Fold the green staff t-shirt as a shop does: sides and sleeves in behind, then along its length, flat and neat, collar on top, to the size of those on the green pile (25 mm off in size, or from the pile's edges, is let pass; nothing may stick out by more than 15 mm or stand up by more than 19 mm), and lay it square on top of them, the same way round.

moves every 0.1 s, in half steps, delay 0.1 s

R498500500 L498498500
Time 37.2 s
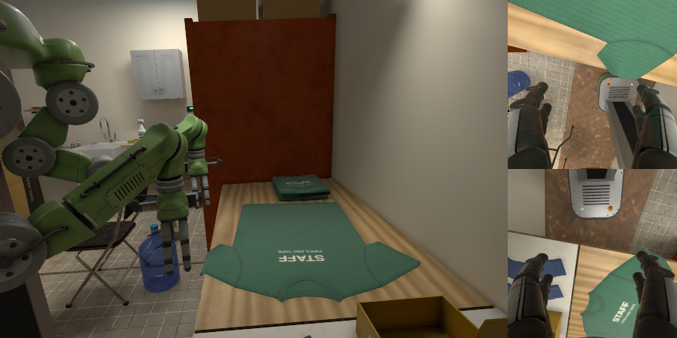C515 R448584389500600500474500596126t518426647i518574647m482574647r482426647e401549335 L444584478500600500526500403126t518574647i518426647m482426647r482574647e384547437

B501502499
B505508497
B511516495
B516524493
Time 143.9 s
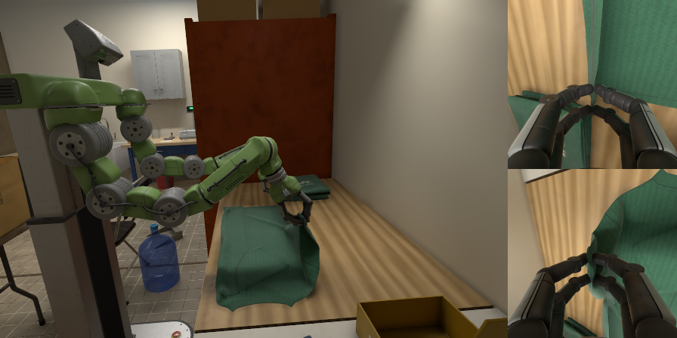C515 R529590437548588503413548494000t518490645i518506644m482508644r482491644e431575430 L519613561535594502406535495000t518509644i518494643m482493643r482507643e424571539

R472496498500508498500 L486498499501500496500
R478496497500506500500 L490498498
R484500497500504500500 L492498498500500498500
R490500498 L494498499
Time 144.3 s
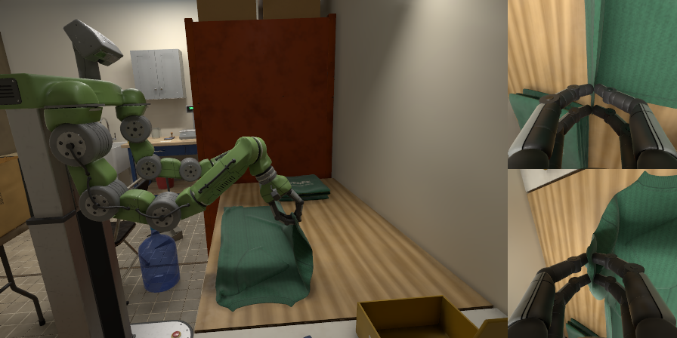C515 R523590437550587501413550499000t518490645i518506644m482508644r482491644e427577431 L517613561537593502407537495000t518509644i518494643m482493643r482507643e421573539

R494498499
hold
hold
hold
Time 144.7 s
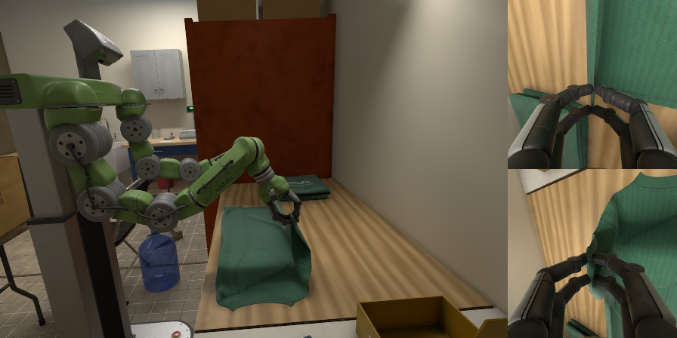C515 R523590437550587501413550499000t518490645i518506644m482508644r482491644e427577431 L516613561537593502407537495000t518509644i518494643m482493643r482507643e420573539

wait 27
R496500499 L496500499
R494500499500502498500
R490502500 L496498499500500498500
R488502499500504498500 L494498499
R484504499 L492500498500500498500
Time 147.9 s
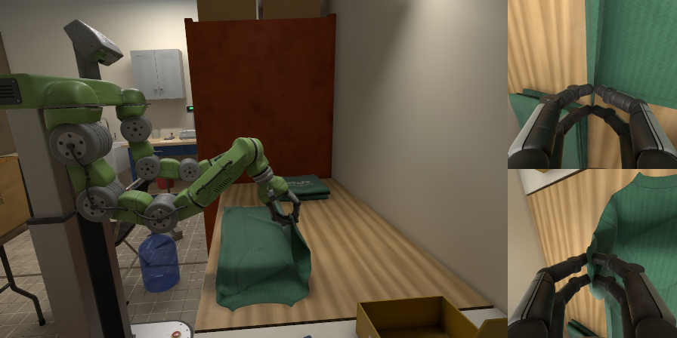C515 R522590437550586500414550500000t518490645i518506644m482508644r482491644e425578431 L516613561538593502408538495000t518509644i518494643m482493643r482507643e420573539

R480506498500506498500 L492502498500500498500
R478508499500508498500 L490502498501500496500
R476512499498508498500 L488502499499500496500
R472514498498508498500 L488504499499500496500
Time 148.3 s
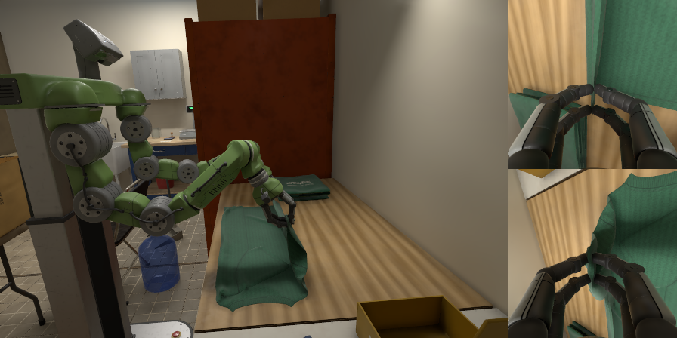C515 R518592437552586498414552504000t518490645i518506644m482508644r482491644e421581431 L514614561540592502408540496000t518509644i518494643m482493643r482507643e417575538

R469516500500510498500 L488504499501500496500
R469518500500510498500 L486506497501500496500
R470520498499510496500 L488506497501500494500
R472520498499512496500 L488508499
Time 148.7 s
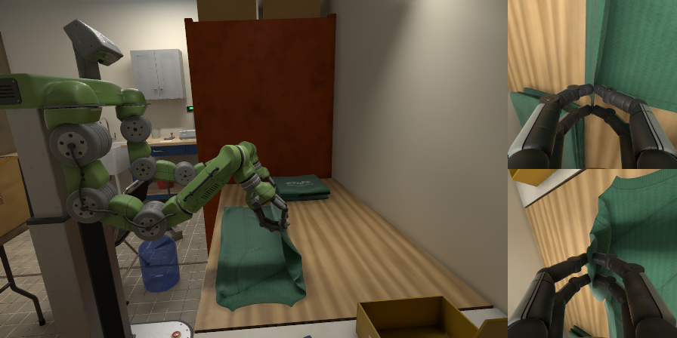C515 R512596437553585494416553509000t518490645i518506644m482508644r482491644e414586431 L512615561542591502410542495000t518509644i518494643m482493643r482507643e413578537

R472520498500512498500 L488506499501500496500
R472520498500510498500 L488506497499500494500
R474522498501510496500 L488508497499500494500
R473524500498510498500 L488508497501500496500
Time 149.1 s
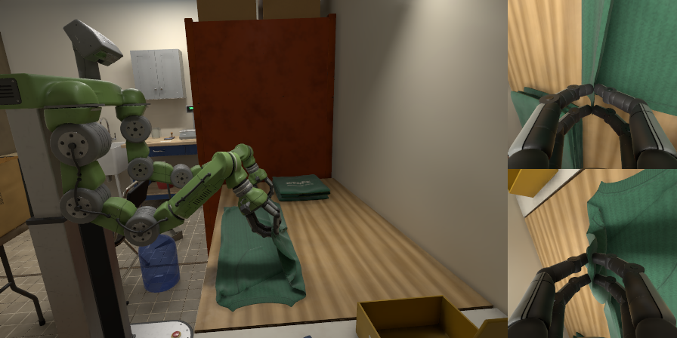C515 R507600436554583489418555515000t518490645i518506644m482508644r482491644e407590431 L510617560546589502411546496000t518509644i518494643m482493643r482507643e410580536

R474524498498510498500 L490508498501500496500
R476524499500510498500 L490508498501500496500
R476526499500510498500 L490508498501500496500
R478526499500510498500 L490510498501500496500
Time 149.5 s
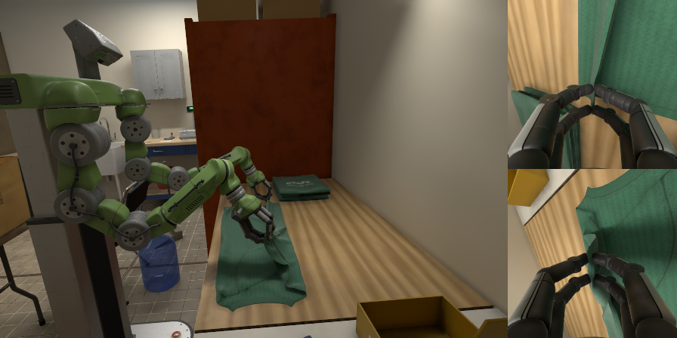C515 R501606436555582485421557522000t517490645i518506644m482508644r482491644e401593431 L508619560548588503412548496000t518509644i518494643m482493643r482507643e407582536

R478530499500510500500 L490510498499500496500
R478528499498510498500 L488510497499500496500
R477530501498510498500 L490510498501500496500
R478530499500510498500 L490512498501500496500i500526485
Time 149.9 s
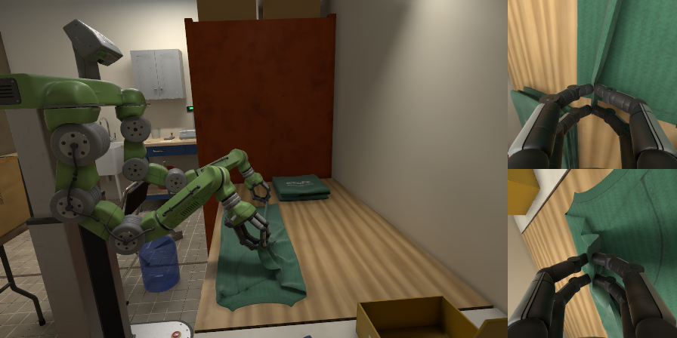C515 R497612436555581481423558526000t517490645i518506644m482508644r482491644e395595431 L507621560550586502414550496000t518509644i518494643m482493643r482507643e403584535

R480530500500510498500 L490510498501500496500
R480530500500510498500 L490512498501500496500
R480528500500510500500 L492510498501500496500
R482526500500508500500 L492510498
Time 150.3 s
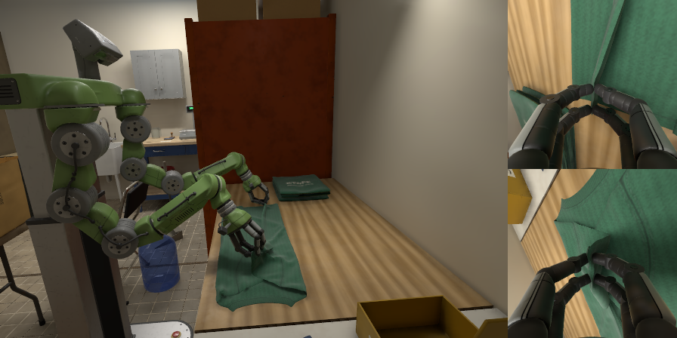C515 R493619436554581476426559533000t517490645i518506644m482508644r482491644e391597430 L505624560553585503415553496000t518509644i518494643m482493643r482507643e400586534

R484524501500506500500 L492510498500500498500
R485522501500506500500 L494508499
R488518499500506500500 L495506497500500498500
R492514500500506500500 L495504497
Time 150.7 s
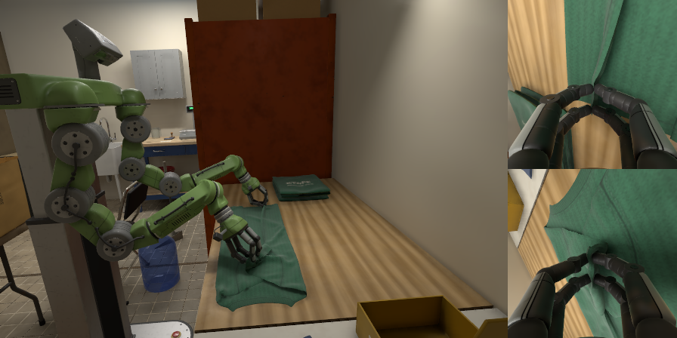C515 R490623436553581474427559535000t517490645i518506644m482508644r482491644e388598429 L504626560554584503416554496000t518509644i518494643m482493643r482507643e398587533

R492512500 L496504499500500498500
R494508501 L498502500
R496504499 L496502499
hold
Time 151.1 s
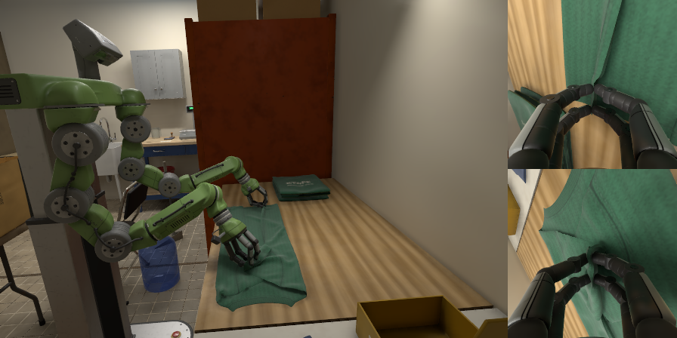C515 R489625437552581473428559537000t517490645i518506644m482508644r482491644e387599429 L504627559554584503416555496000t518509644i518494643m482493643r482507643e398588533

hold
hold
L498500500
R498500500 L496500499
R498502500 L494502499
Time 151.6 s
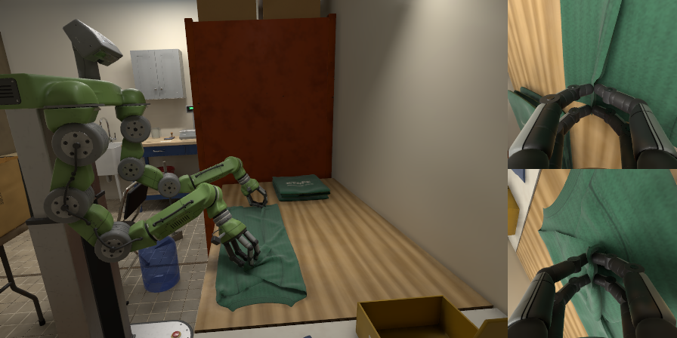C515 R489626437552581473428559537000t517490645i518506644m482508644r482491644e387599429 L503627559554584503416554496000t518509644i518494643m482493643r482507643e397588533

R498502500500502500500 L492502498
R498502500 L492502498
L492500498m500528484
R500502498 L494500501
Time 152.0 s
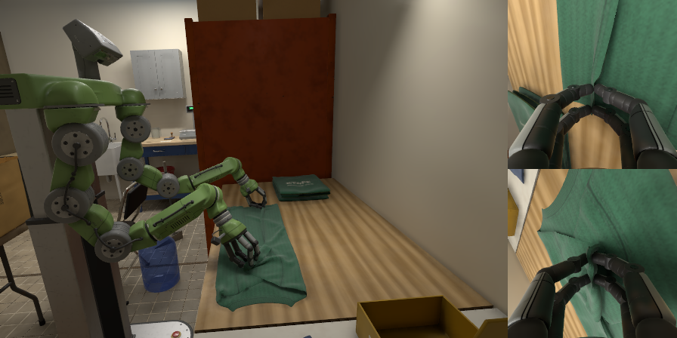C515 R489626437552581473428559537000t517490645i518506644m482508644r482491644e387599429 L502628559554584503416555496000t518509644i518494643m482493643r482507643e396588533

Ri500473484r500529483 L494502501m500527484r500474485
R498498500t501515493i500481490m500479489r500522489 L496500499t500486494i500518491m500520490r500481491
R498496500t501504498i500497498m500495498r500506498 Lt500498499i500502499m500504498r500496499
R498496500t501494501i500510503m500508502r500493502 L498494498t500507502i500490503m500491503r500508503
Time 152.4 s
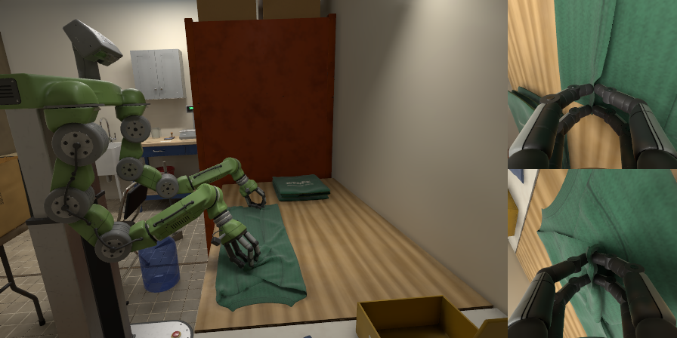C515 R489626437552581473428559537001t518489645i518506644m482508644r482491645e387599429 L502628559554584503416555496000t518509645i518494644m482493644r482508644e396589533

R498496500t501494501i500510503m500509502r500492502 Li500489503r500509503
R498494500t501490502i500515503m500513502r500487502 L498496500t500512502i500484503m500486503r500514503
Rt500496501i500507501m500507501r500493501 L498496500t500504501i500494502m500494501r500506501
R500496498t500495500i500507500m500506500r500494500 L498494500t500506500i500494500m500494500r500507500
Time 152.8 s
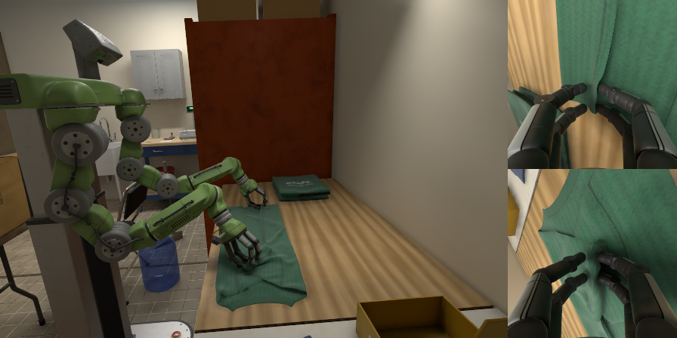C515 R489626437552581473428559537022t519481647i518519647m482519646r482481647e387599429 L502627559554584503416554496023t518519647i518481647m482481647r482519647e396588533

R498496500i500502500m500502500r500498500 Lt500502500i500498500r500502500
R498496500t500495500i500504500m500504500r500496500 L500496500t500505500i500495500m500495500r500505500
R498496500t500497500 L500494500t500502500i500497500m500497500r500502500
R498496498t500496500i500505500m500505500r500495500 Lt500504500i500495500m500495500r500505500
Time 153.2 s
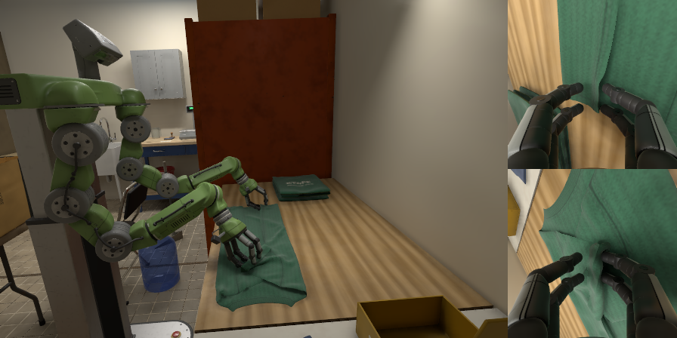C515 R489625437552581473428559537030t519477646i518523647m482523646r482477647e388599429 L502626559554584503416554496030t518523647i518477647m482477647r482523647e396588533

R498496500t500497500 L498496500t500503500
R498496500 L496494499
R498494500502498500500i500502500m500502500r500498500 L496492499500500502500t500502500i500498500m500498500r500502500
R496492499502498502500t500499500 L496490499499500504500
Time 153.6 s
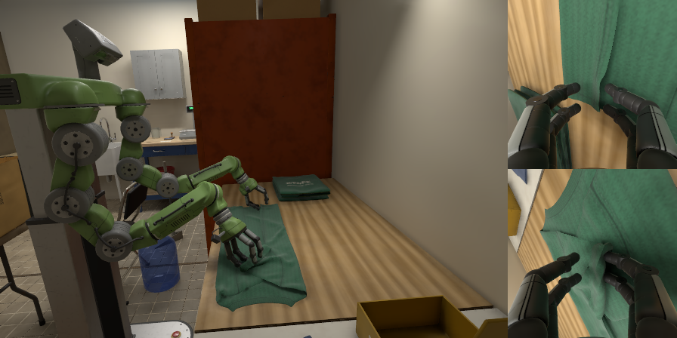C515 R489624437552581474428558537036t519474646i518526647m482526646r482474647e388599429 L501626559554584503416554496036t518526647i518474647m482474647r482526647e396588533

R496488501503498505500t500498500i500502500 L498488498499500504500t500502500m500499500r500502500
R493484503503498507500m500501500r500499500 L497484497499500506500t500501500i500499500m500499500
R493482503504498509500i500502500m500502500r500498500 L494482499500500508500t500502500i500498500m500498500r500502500
R494482501504498509500t500499500 L494478501500500510500t500501500
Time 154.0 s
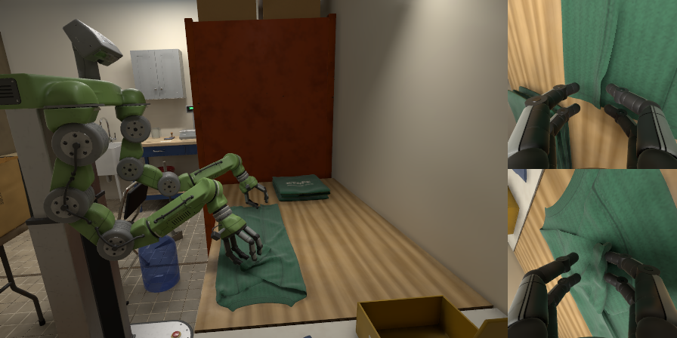C515 R488622437548584476425554537039t519472646i518528647m482527646r482473647e390597430 L501623559550586503414550496039t518528647i518473647m482473647r482528647e398586533

R496478501506498510500t500499500m500502500r500498500 L494478499499500512500t500501500i500498500m500498500
R494478499506498511500t500499500i500501500 L494478499499500512500t500501500r500501500
R496480499505496513500 L492480498499500512500
R498482500503494513500 L492480498499500514500
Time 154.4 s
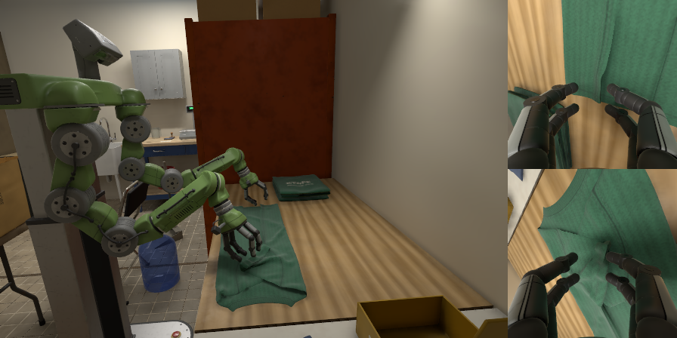C515 R487618437542588480420547538041t519471646i518529647m482529646r482471647e393595431 L499619559543590503410543495042t518529647i518471647m482471647r482529647e402582534

R498480500505492513500t500499500 L493480496499500514500
R497482497505492513500 L493480496499500514500
R497482497505492515500 L493480496499500514500
R498482498505492515500 L493482496499500516500
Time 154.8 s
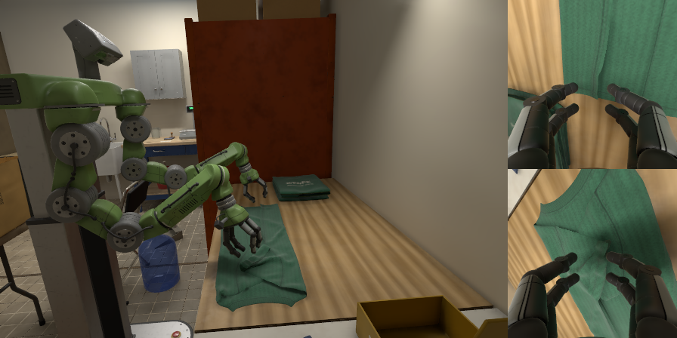C515 R487614437534593485414537534042t519471646i518529647m482529646r482471647e398591431 L498615559533594502406533495042t518529647i518471647m482471647r482529647e406578535

R498482500505492513500i500501500m500501500r500499500 L493484496499500516500i500499500r500501500
R498484498505492513500 L491484496499500514500
R498484498505492513500 L491484496499500514500
R500486498505492513500 L491484496499500514500
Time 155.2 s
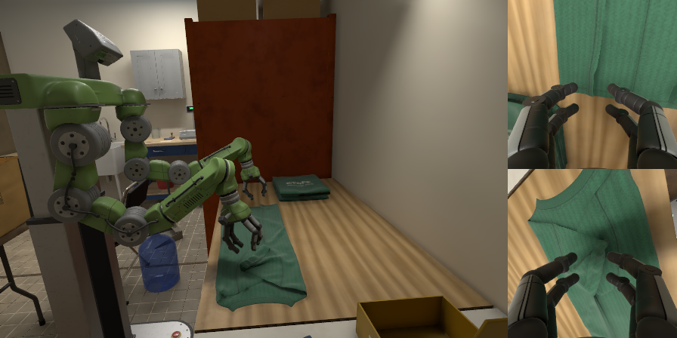C515 R486611437525596491409527530043t519470646i518530647m482530646r482470647e403586431 L496613558523597501403523495043t518529647i518470647m482471647r482530647e411573536

R498488500503494513500 L493486496499500512500
R498490500504494511500 L493490496500500510500
R498492500503496507500 L493492494498500508500
R498494498503498505500 L495494495499500506500
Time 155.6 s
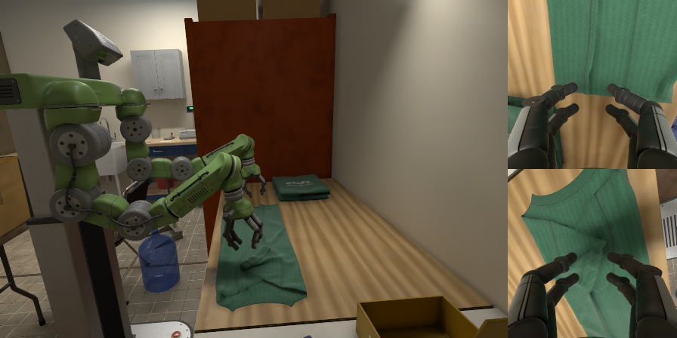C515 R486609438518598494406519527043t519470646i518530647m482530646r482470647e407582431 L495610557516599501401516495043t518529647i518470647m482471647r482530647e413569536

R498496498502498502500 L496496499
hold
hold
hold
R498498500500498500500t500499500
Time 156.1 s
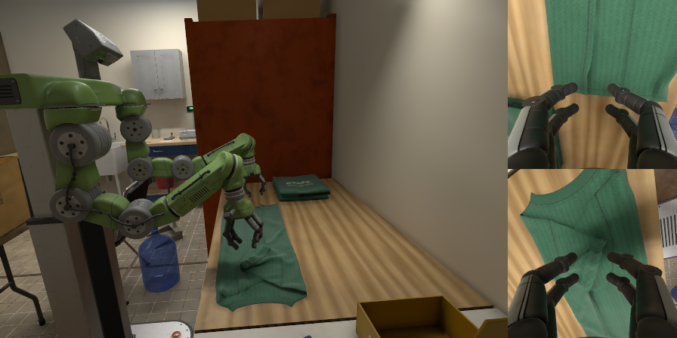C515 R486609437517598495405518526043t519470646i518530647m482530646r482470647e407581431 L495610557514599501401514495043t518529647i518470647m482471647r482530647e414569536

R500498500500496502500i500501500m500501500r500499500
R502500500500492502500
R504500501500488502500t500499500i500502500m500502500r500498500
R504500501500482502500t500499500
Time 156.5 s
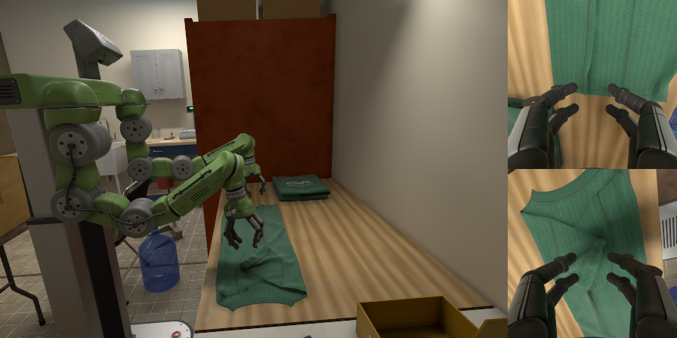C515 R487609438516599496404516521045t519470646i518530647m482531646r482469647e408581431 L495610557514599501401514495043t518529647i518470647m482471647r482530647e414569536

R506500499500478502500t500498500i500502500m500502500r500498500
R508500500500474502500t500498500i500502500
R510500500497470503500t500497500i500503500m500502500r500498500
R510500502497468503500i500502500m500502500r500498500
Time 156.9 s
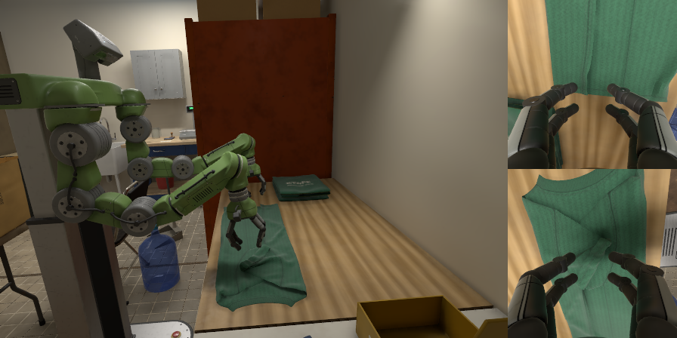C515 R489609438514599498401514502049t519467646i518533647m482532646r482468647e410579430 L494610557514599501401514495043t518529647i518470647m482471647r482530647e414569536

R510502502499466504500t500497500i500503500m500503500r500497500
R510502500499466504500i500502500
R512500501499468504500t500498500i500503500m500503500r500497500
R510500500497468503500
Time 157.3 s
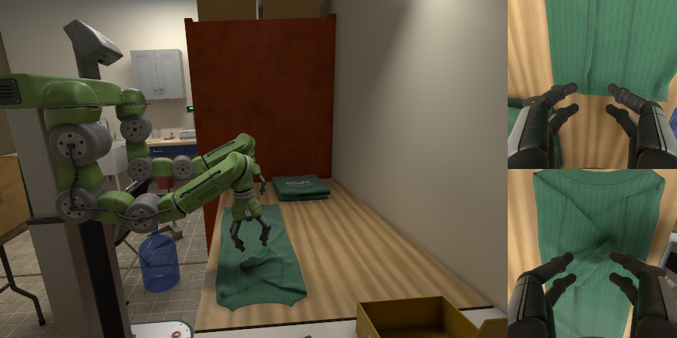C515 R492610438511599500403511478054t519465646i518535647m482535646r482465647e414576430 L495610557514599501401514495043t518529647i518470647m482471647r482530647e414569536

R510500502497468503500t500498500i500503500m500503500r500497500
R510500502499468504500t500498500
R512500503499466504500t500497500i500502500m500503500r500497500
R512500501499466504500i500502500
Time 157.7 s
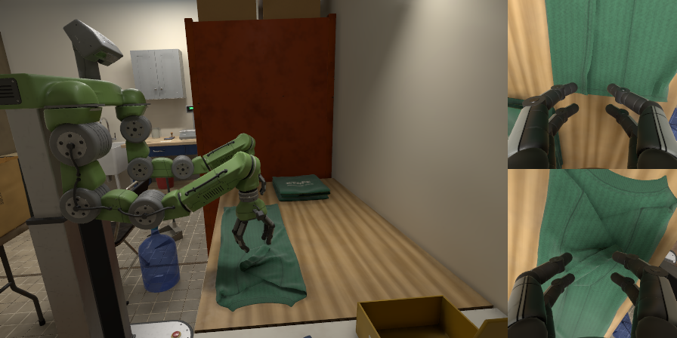C515 R494610439508600501411507456059t519463646i518538647m482538646r482462647e417574431 L495610557514599501401514495043t518529647i518470647m482471647r482530647e414569536

R510500500499468504500t500497500i500503500m500503500r500497500
R510502500497468503500r500498500
R510502500497468503500t500498500i500503500m500503500r500497500
R510500502499468504500r500498500
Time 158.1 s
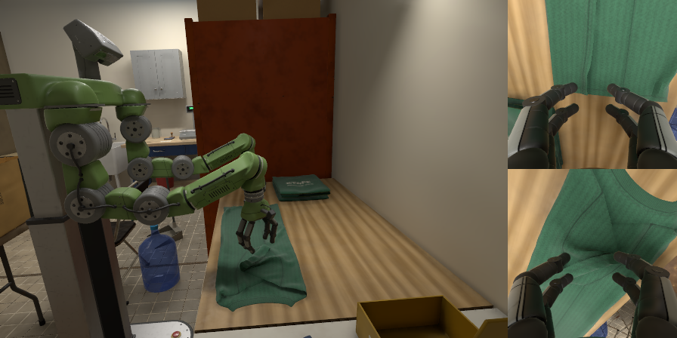C515 R497611439504600501424503436064t519460646i518540647m482540646r482460647e421570431 L495610557514599501401514495043t518529647i518470647m482471647r482530647e414569536

R510500502499468504500t500498500i500502500m500502500r500498500
R510500502499472504500
R508500502497476503500t500498500i500502500m500501500r500498500
R506500499498480502500m500501500
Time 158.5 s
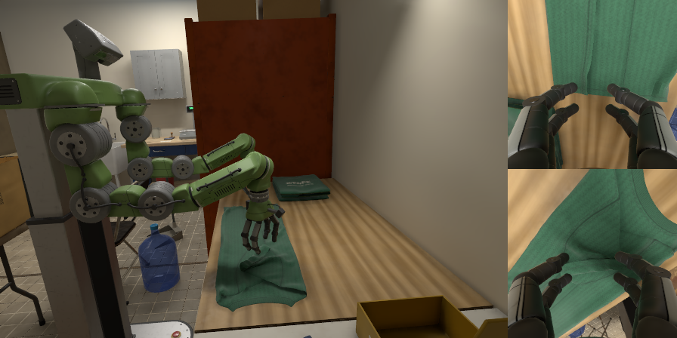C515 R499611440501600500438500421068t519458646i518542646m482542646r482458647e424567431 L495610557514599501401514495043t518529647i518470647m482471647r482530647e414569536

R504500499500484500500i500501500r500499500
R500498500500490500500
R500498500500494500500
hold
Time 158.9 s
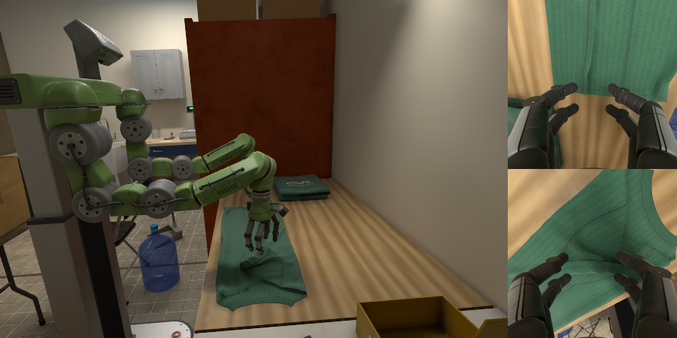C515 R500611440500600500446500416069t519457646i518543646m482542646r482457647e425566432 L494610557514599501401514495043t518529647i518470647m482471647r482530647e414569536

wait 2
R498500498
R498504498
R503510497
R505516495
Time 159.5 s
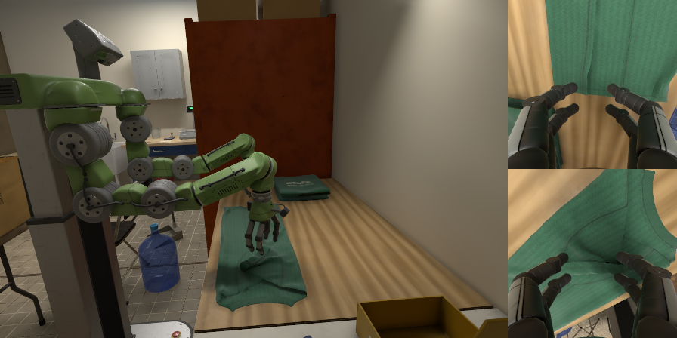C515 R500612439500600500446500416069t519457646i518543646m482542646r482457647e426567431 L495610557514599501401514495043t518529647i518470647m482471647r482530647e414569536

R505520495500502500500
R505522495
R505524495
R505524495500502500500
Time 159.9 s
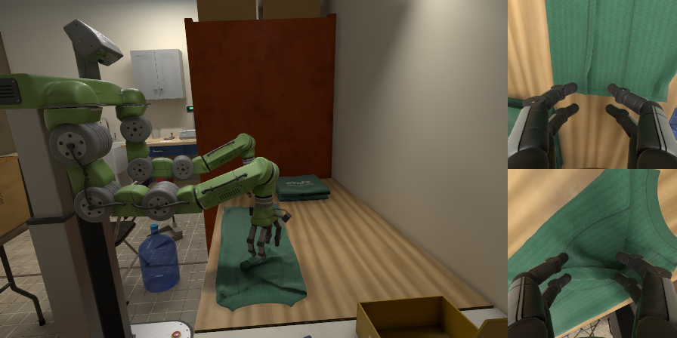C515 R502617439500600500445500417069t519457646i518543646m482542646r482457647e427569431 L495610557514599501401514495043t518529647i518470647m482471647r482530647e414569536

R503522495
R503520497500502498500
R500520498
R498518498
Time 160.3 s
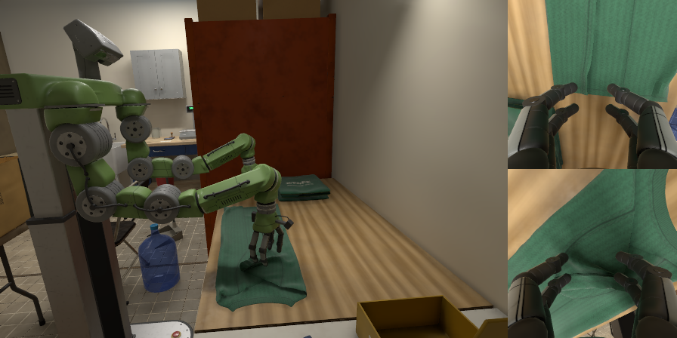C515 R503622438500600500444500417069t519457646i518543646m482542646r482457647e427572431 L495610557514599501401514495043t518529647i518470647m482471647r482530647e414569536

R498518498
R498516500
R498514500
R496510501
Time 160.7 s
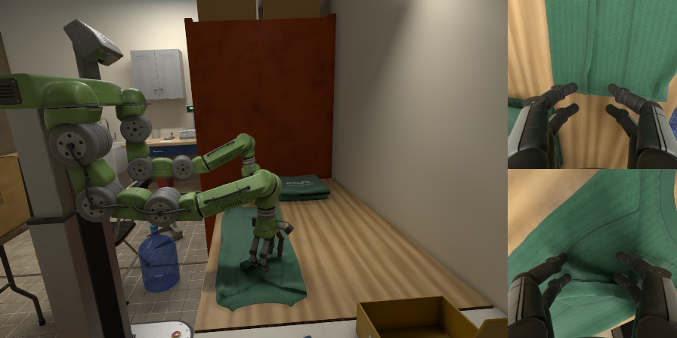C515 R503625438500600500444500417069t519457646i518543646m482542646r482457647e427573431 L495610557514599501401514495043t518529647i518470647m482471647r482530647e414569536

R498506500
R498504500
R496500499
R494498501
